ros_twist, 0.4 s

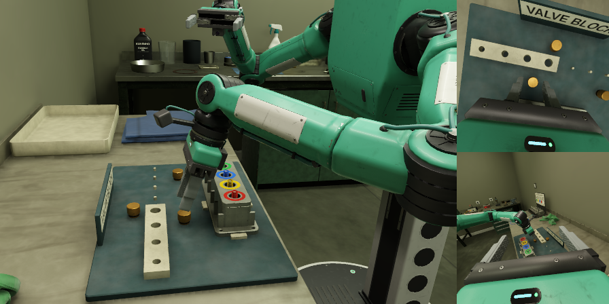R 495 -92 362, 32 94 -13, 95 -32 1, 110. L 588 274 68, 33 2 -95, 4 -100 0, 42. Camera 624 942 424, -16 -92 -36, -99 16 3

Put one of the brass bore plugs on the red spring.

right_twist: {linear: {x: 0.000, y: 0.000, z: 0.000}, angular: {x: 0.00, y: 0.00, z: 0.00}}
right_gripper: {position: 0.110}
left_twist: {linear: {x: -0.001, y: -0.007, z: -0.067}, angular: {x: 0.00, y: 0.00, z: 0.00}}
left_gripper: {position: 0.042}
